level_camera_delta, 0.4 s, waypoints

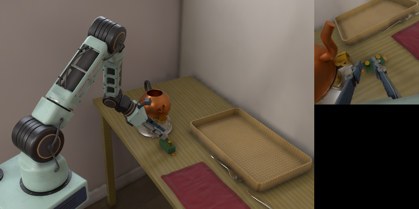R 27 862 1219, 69 70 15, 21 0 -98, 34. Base. Camera 935, 0 51 86, 100 -1 0

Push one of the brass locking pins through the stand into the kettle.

R507517501500500500500 B500500500
